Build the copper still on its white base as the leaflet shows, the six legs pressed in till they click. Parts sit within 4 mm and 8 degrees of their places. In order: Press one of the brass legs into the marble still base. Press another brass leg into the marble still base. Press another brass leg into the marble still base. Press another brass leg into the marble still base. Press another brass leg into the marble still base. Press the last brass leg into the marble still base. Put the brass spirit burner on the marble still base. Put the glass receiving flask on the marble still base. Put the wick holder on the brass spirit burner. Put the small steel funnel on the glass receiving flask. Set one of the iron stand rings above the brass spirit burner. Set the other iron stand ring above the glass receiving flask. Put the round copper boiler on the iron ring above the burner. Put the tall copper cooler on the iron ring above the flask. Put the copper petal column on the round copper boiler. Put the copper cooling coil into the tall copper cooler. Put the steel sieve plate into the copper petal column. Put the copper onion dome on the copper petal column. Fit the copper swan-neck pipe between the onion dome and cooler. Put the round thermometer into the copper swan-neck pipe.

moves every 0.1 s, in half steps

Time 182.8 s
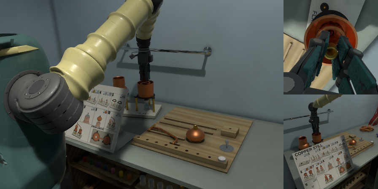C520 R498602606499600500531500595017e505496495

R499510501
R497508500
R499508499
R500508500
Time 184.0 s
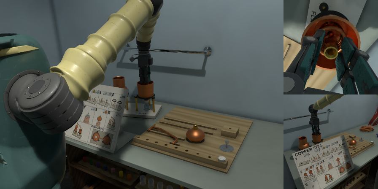C520 R497605606499600501531500595031e505498497

hold
hold
hold
R500476500
R503452497
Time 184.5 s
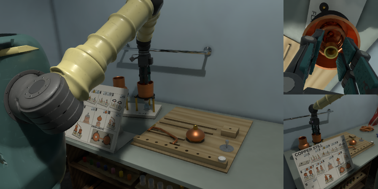C520 R498605606499600500531500595034e505497496

R512446481500500500503
R524456465500502500500
R544478443500504500500
R556502427500506500500
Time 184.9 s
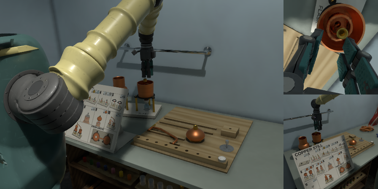C520 R503595599499600501532499595037e509489488

R563520419500506500500e551482438
R563526419500506500500e552488440
R561530418497506500500
R560530419497504500500
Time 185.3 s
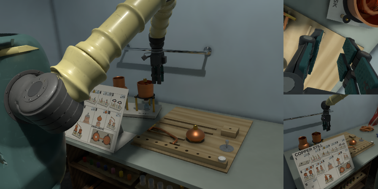C520 R515599583499600501536499593037e519486474

R560532419500504500500
R560532419500506500500
R560532419497506500500e541500443
R562530421497506500500
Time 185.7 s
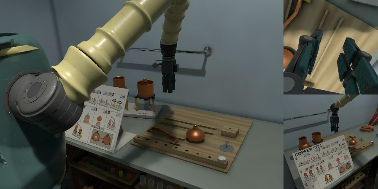C520 R531607563499600501540500592037e528485462

R562530421499506499500
R560530419500506500500
R560532419500506500500
R562532421499504499500e534510442
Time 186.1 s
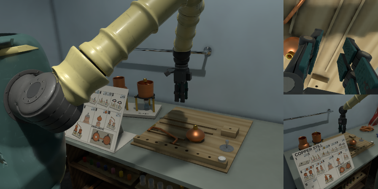C520 R544614546499600501544499590037e536485449

R560530419499504499500
R560530419499506499500
R560532419499506499500
R560532419500506500500
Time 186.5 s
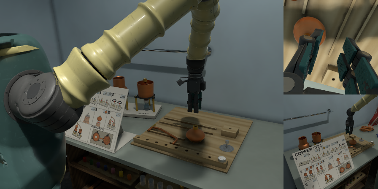C520 R558621528500600501547500588037e543487436

R559530421500506500500e528518439
R560530419499506499500e527520441
R560532419
R560534422499504499500
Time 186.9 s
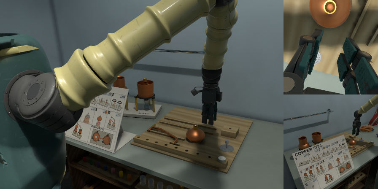C520 R572628510500600501551500586037e549492422

R559536424500506500500
R555538428500506500500
R541540443499504499500
R525536463
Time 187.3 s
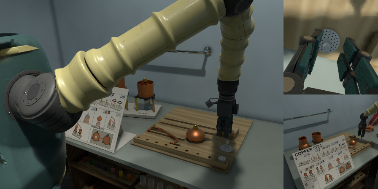C520 R584637495499600501554500584037e553497413

R511520485
hold
hold
hold
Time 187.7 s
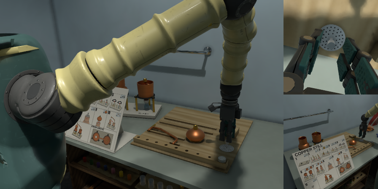C520 R585640493500600500554500584037e554498412

hold
hold
R500510500500502500500e506512500
R501522501
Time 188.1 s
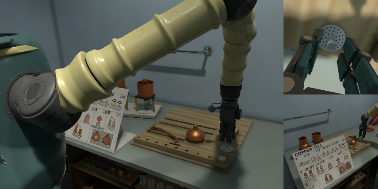C520 R585641493500600500555500584037e554499412

R501524501
R500518503
R499508501
hold
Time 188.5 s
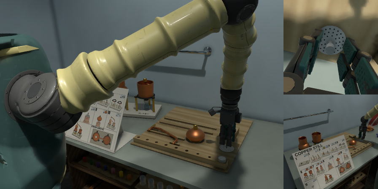C520 R586645493500600500555500584037e555502414

R499498499500500500463
hold
hold
hold
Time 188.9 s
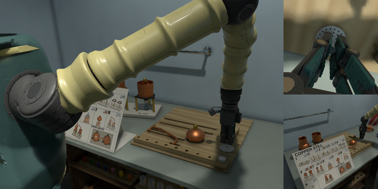C520 R586645493500600500555500584009e555502414

hold
hold
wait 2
R495472506
R487444515
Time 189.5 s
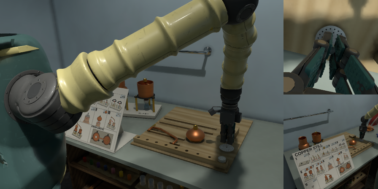C520 R585643494500600500555500583008e555500413

R466428531500498500500
R447428549500496500500
R436434561497496500500e472458531
R432440568497496500500e473464538
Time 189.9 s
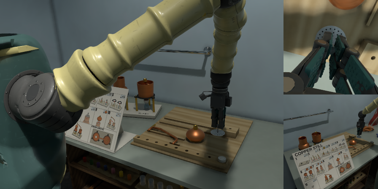C520 R575628503500600500553500585007e549491417

R430452571500496500500
R427460571501496501500
R424466574501494501500
R423468576
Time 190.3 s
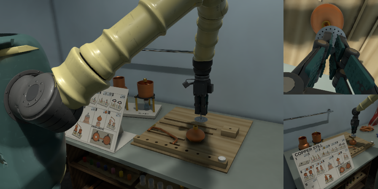C520 R559618519500600500550500587007e542484428

R423468576500496500500e470482557
R424468574500496500500
R424470574501496501500
R424470574501494501500
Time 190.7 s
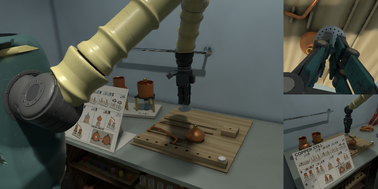C520 R544613533500600500548500588007e535479441

R423468576
R424468574500496500500
R424468574500494500500e466494555
R426470576
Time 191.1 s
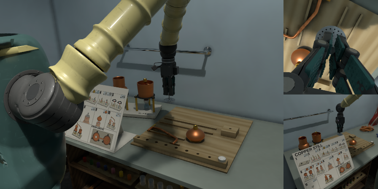C520 R526605552500600500544500590007e526477454

R424470574501496501500
R424470574501494501500
R423468576500494500500
R424470574500496500500
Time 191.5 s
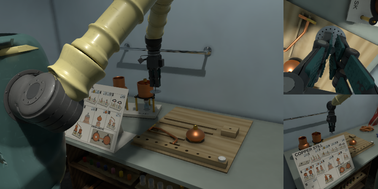C520 R509598568500600499541501591007e516476467

R424470574501496501500e457506553
R424470574501496501500e458510551
R426472576500496500500e454512556
R423476576501496499500e450514557
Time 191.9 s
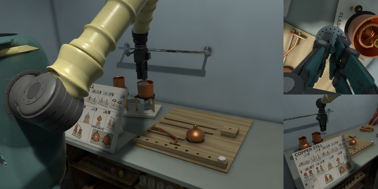C520 R492592585500600499538501593007e506478480

R420480579501494499500
R423482576501494501500
R423482576501496501500
R423486576503496500500
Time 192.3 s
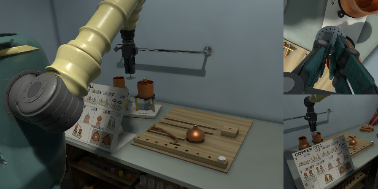C520 R475588602500600499534501594007e494483493

R420492576501496499500
R424500574500496500500
R440512559501496501500
R462522539
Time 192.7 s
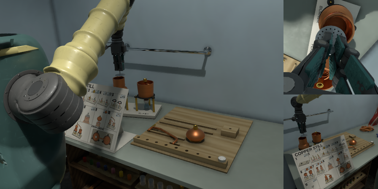C520 R459588617500600499531501595007e481491505

R482514516
hold
hold
hold
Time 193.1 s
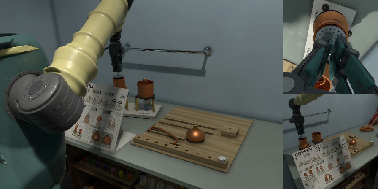C520 R456590619499600500531500595007e479493507

hold
R503502500499498499500e506506503
R504504498
R503508500
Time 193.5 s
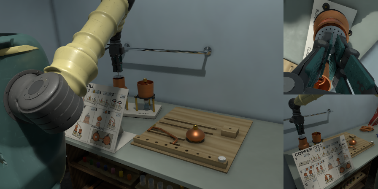C520 R457590619500600499530501595007e480494508

R500510500
R499510499
R500510500
R500510500
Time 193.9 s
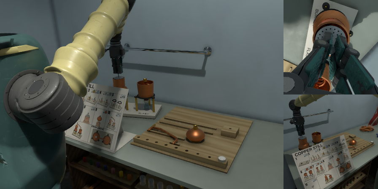C520 R457593619500600499530501595007e480495508

R500512500
R500512500
R499510499
R499508499
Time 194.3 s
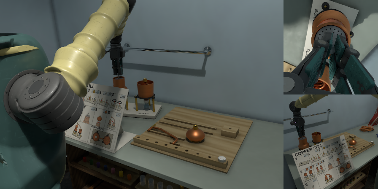C520 R457595619500600499530501595007e480496509

R500510500
R500510500
R500510500
R499510499
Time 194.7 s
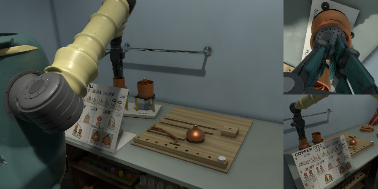C520 R457598619500600499530501595007e480497509

R499510499
R500510500
R500510500
R500510500
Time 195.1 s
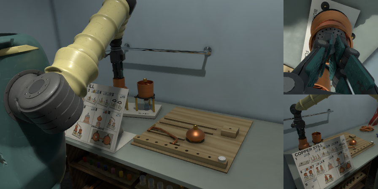C520 R457600619500600499530501595007e480498510

R499510499
R499510499
R500510500
R500510500
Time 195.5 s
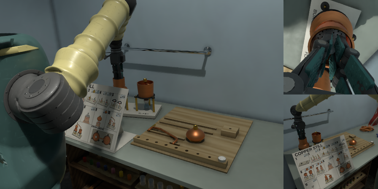C520 R457602619500600499530501595007e480499510

R500510500
hold
R500498500
hold
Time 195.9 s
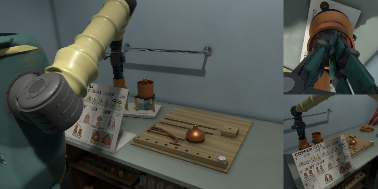C520 R457603619500600500530500595007e480499511

hold
hold
hold
hold
R501500499500500500510
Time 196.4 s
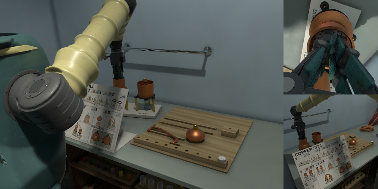C520 R457603619500600499530501595007e480499511

R500500497500500500505
hold
hold
hold
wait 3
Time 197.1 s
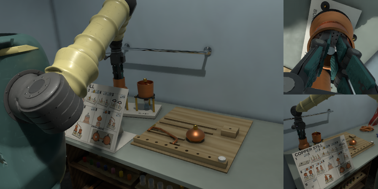C520 R457603619500600499530501595013e480499510

R503476497500500500529
R509454490
R530454468501502499500
R549472447500504500500
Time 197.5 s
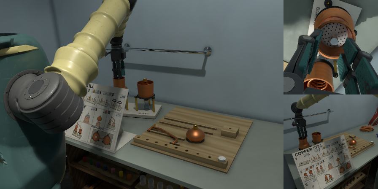C520 R460596616501600500531500595042e482493506

R565490432500506500500
R573500426500506500500
R574508422499506501500e562468441
R573514420499506501500e564476442
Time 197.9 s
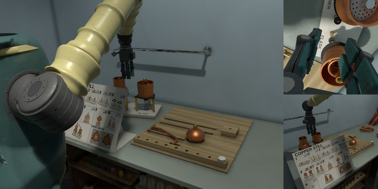C520 R475596600500600500535500594042e494484494

R574520422500506500500e557478444
R573520423499506499500
R572522422497506500500
R570524423499506501500
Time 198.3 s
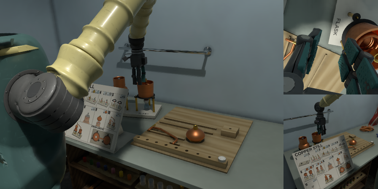C520 R491600583500600500539500592042e506479481

R573530423500506500500
R572530425499506499500
R569532425499506499500e546500450
R569532425500506500500e549504447
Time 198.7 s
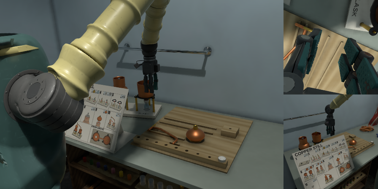C520 R505606568500600500543500590042e516478470

R572534425499506501500
R572532425
R569532425499506499500
R569532425
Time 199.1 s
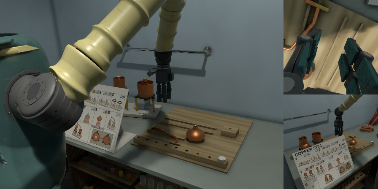C520 R523615550500600500547500588042e525478458

R570532423499506499500
R572532425500506500500e541512446
R570532426500506500500e543514444
R570534426500506500500e537516447
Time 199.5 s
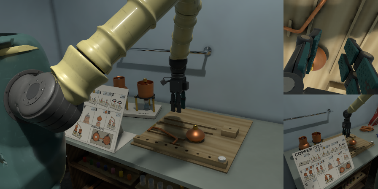C520 R539622533500600501551500586042e534481446

R567534426499506499500e532516450
R565534429499506499500
R550532445
R532532465
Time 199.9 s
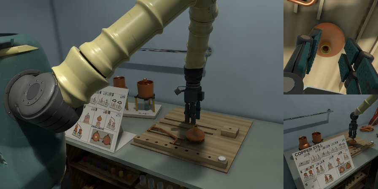C520 R552629519500600500554500584042e541485436

R513520485499502499500
hold
R499498501
hold
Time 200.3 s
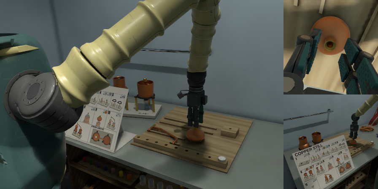C520 R555632516500600500555500583042e542486436

R500502500
R500514500
R500522497
R500524497
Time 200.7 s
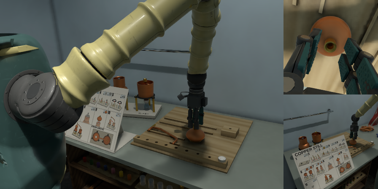C520 R555635516500600500555500583042e542487437

R500518500
R499510501
hold
hold
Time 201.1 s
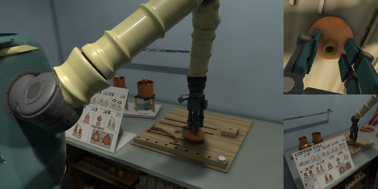C520 R555638516500600500555500583042e542489439

R499500499500498500460
R500500500500498500460
R500500500500500500460
hold
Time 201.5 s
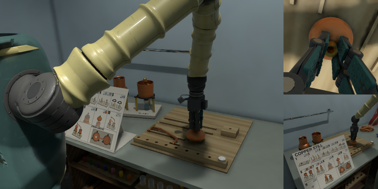C520 R555638516500600500555500584016e543489439

hold
hold
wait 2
R495474506
R486450512
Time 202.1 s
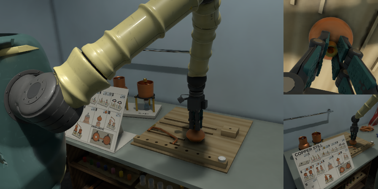C520 R555636516500600500555500584016e542488438

R469440531500498500500
R451442550500496500500e475474515
R442448563500494500500e473478530
R437452569500494500500e469478537
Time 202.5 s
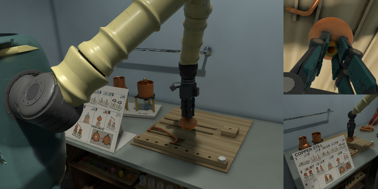C520 R547625524500600500553500585016e537481441

R434452570500496500500
R435454568500496500500
R435454568501494501500
R436454567501494501500
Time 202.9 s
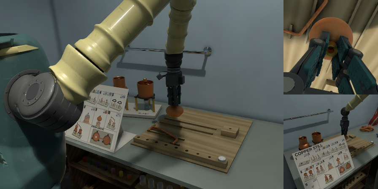C520 R531614541500600500549500587016e529477450

R435454568500496500500
R435454568500496500500e466490540
R435454571500494500500e468494538
R435454568501494501500e466494540
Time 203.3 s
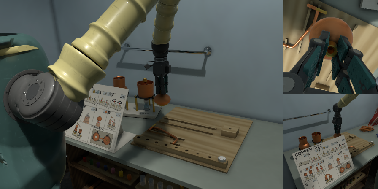C520 R517604556500600500546500589016e520474460

R436454567501496501500e464494540
R436454567500496500500e462494541
R435454568500494500500e461498543
R435454571501494499500e459498541
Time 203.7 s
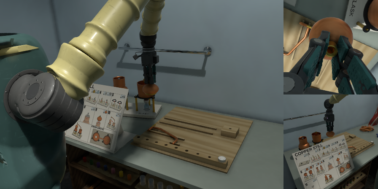C520 R503594571500600500542500591016e512473469

R435456568503494500500e458502543
R435458568501496501500e457504544
R432466571500496500500e456510552
R430474574500494500500
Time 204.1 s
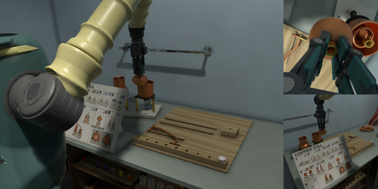C520 R488585586500600500539500592016e502474479

R430480574500494500500
R430478574503494500500
R430482574503494500500
R428488575500494500500
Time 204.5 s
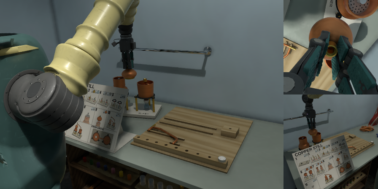C520 R473581602500600500534500594016e491479492

R430496574500494500500
R434504570
R450512552503496500500
R468520533
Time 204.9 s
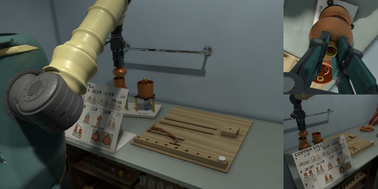C520 R459581617500600499531500595016e479488504

R487516515
hold
R500498500
hold
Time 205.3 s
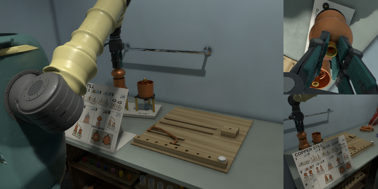C520 R457584619500600500530500595016e478490506

hold
R499500499
R499502499
R499504499
